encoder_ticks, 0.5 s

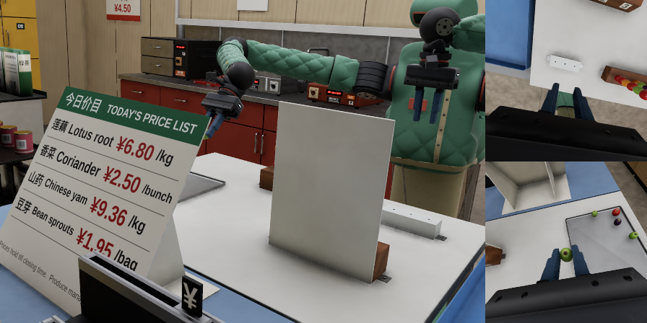R joints 116 69 -118 108 60 -55 -122, 855 -494 187, 70 -10 -70, -14 -99 0, 23. L joints 107 34 -90 102 -74 96 -121, 744 59 290, 0 0 -100, -16 -99 0, 28. Torso joints 611. Base. Camera 1923 207 476, -84 -46 -28, -49 87 5
3372,2836,709,3282,2727,1421,664,23,3269,2431,1021,3204,1201,3138,675,28,611,0,0,2048

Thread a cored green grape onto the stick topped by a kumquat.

3454,2893,732,3440,2752,1304,699,20,3269,2430,1021,3203,1201,3138,675,28,611,0,0,2048
